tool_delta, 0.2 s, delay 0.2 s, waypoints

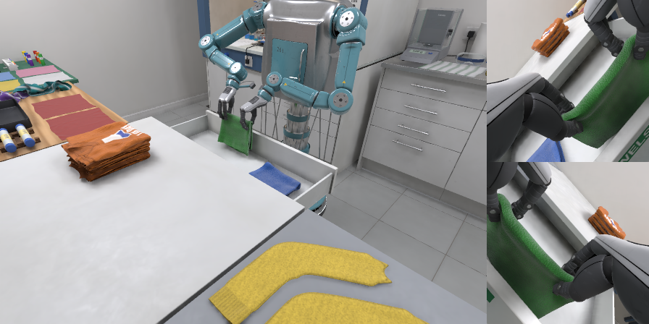R -85 529 1222, -8 99 -12, -56 -14 -82, 7, tips 16 30 126, 21 52 126, 5 52 126. L 13 530 1120, -12 99 -7, 85 14 52, 8, tips 16 -29 125, 22 -52 126, 4 -53 126. Base. Camera 1364, 0 54 84, 100 0 0

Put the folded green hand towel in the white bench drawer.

R497512517500500500493t500516495i499491497m500493497 L497488517500500500492t500484496i499510496m500506497 B500501500
